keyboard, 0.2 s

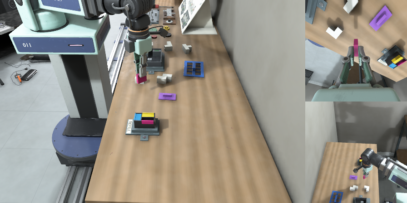R -47 435 676, 0 100 0, 57 -1 -82, 10. Camera 531, -1 65 76, 100 2 0

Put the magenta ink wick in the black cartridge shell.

> d4 r6 s38 e9 x2
